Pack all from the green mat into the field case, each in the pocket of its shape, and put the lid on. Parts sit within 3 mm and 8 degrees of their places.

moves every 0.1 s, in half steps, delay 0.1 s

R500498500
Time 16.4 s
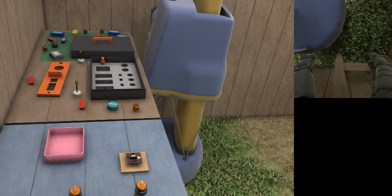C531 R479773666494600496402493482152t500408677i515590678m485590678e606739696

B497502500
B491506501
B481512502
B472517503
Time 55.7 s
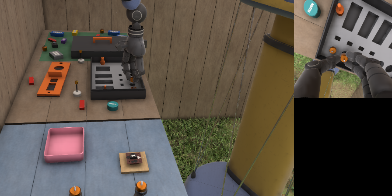C531 R497639515500600500452500588013t500482676i515517678m485516679e469498603

R502502501501500502500
R501508502505500504500
R501512502
R502510499
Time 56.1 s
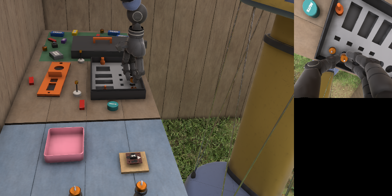C531 R497641515499600502452498588013t500482676i515517678m485516679e468499601

R502508501501500502500
R502506501
R502506499
R502506499
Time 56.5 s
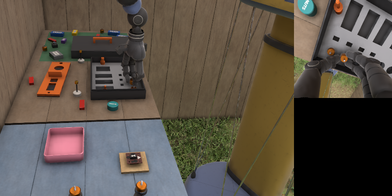C531 R497643516498600503452497588013t500482676i515517678m485516679e468501600

R502504499
hold
hold
hold
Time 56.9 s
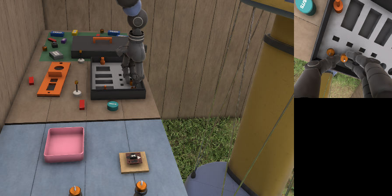C531 R497644515498600503452497588012t500482676i515517678m485516679e468501600

hold
hold
R504498499
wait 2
Rt500507498m500492497
hold
Rt500503499i500497499m500496498
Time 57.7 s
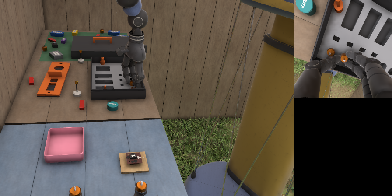C531 R497644515498600503452497588012t500482676i515517678m485516679e468502600

Rt500500499i500499500m500500501
Rt500498500i500502500m500502500
Rt500497500i500503500m500503500
Rt500497500i500503500m500503500
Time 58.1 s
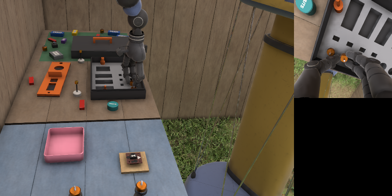C531 R497644516498600503452497588015t500480676i515519678m485518679e468502600

Rm500502500
Rt500498500
hold
R502490501
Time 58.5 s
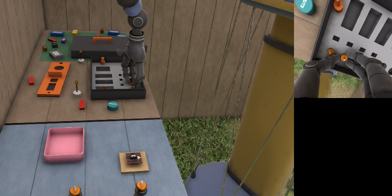C531 R497644516498600503452497588020t500478676i515521678m485520679e468502600

R502474501500502500500
R500454508500506500500m500502500e503470526
R495436524500514500500m500501500e509456540
R487432548500528500500m500501499
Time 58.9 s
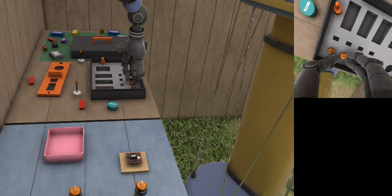C531 R497638517498600502455497589021t500478676i515521678m485521679e469496605

R478440571500544500500m500500499
R473458588501552498500
R472474592501556498500
R472486592502556501500
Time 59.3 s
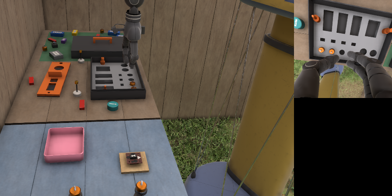C531 R492627533500600502485498599021t500478676i515521678m485521678e479489627

R472494592502556501500e560484590
R472496590500554500500e565482589
R472496590500554500500e566482585
R472498592501554502500
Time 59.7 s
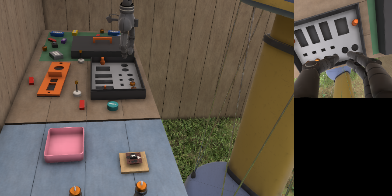C531 R485626552501600502526498596021t500478676i515521678m485521678e492485646

R474498592501556502500
R474498592500556500500
R472496592500556500500
R472496592500556500500
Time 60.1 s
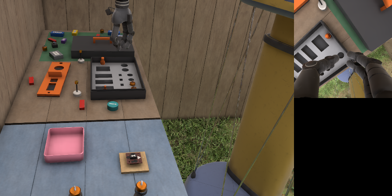C531 R479626573502600501563498577021t500478676i515521678m485521678e507483661

R472496590501554502500
R472498590501554502500
R474498592502554501500
R474496592500556500500
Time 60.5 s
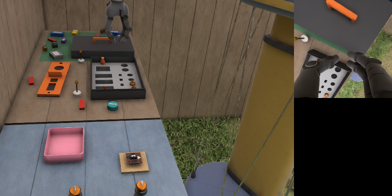C531 R473626592502600501589498546021t500478676i515521678m485521678e519481671

R472496592501556502500
R472498592501554502500
R472498592501554502500e543498524
R472496592502556501500e540502521
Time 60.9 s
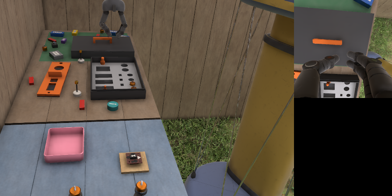C531 R466626612502600500600498506021t500478676i515521678m485521678e529479677

R474496592502556501500
R472496592501556502500
R474498590501554502500
R472496590502554501500
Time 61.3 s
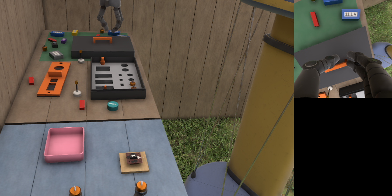C531 R460626632501600499594499465021t500478676i515521678m485521678e536478681

R472496592502556501500
R472496592501556502500e511504504
R474496590501554502500e503508503
R472496590502554501500e495506496
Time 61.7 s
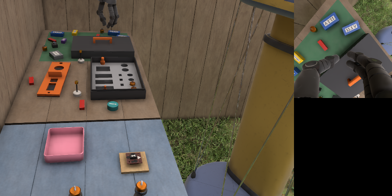C531 R453626652501600499572499430021t500478676i515521678m485521678e539479682

R474500592502556501500
R472508592501556502500
R472518590502554501500
R477530581504548501500
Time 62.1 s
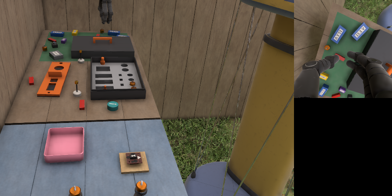C531 R447628672500600499538499407021t500478676i515521678m485521678e536479681

R483544564504538501500
R492546539502524501500
R497538516501510502500
R501522502
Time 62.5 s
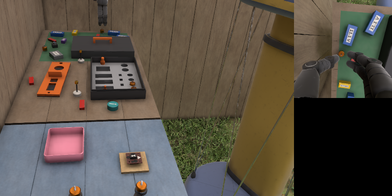C531 R443638684501600499514499401021t500478676i515521678m485521678e528480676

R504508499
R505498497
hold
hold
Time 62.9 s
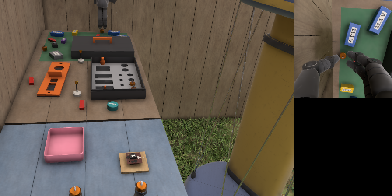C531 R443640684500600500514500401021t500478676i515521678m485521678e528481676

hold
hold
hold
R502494499
hold
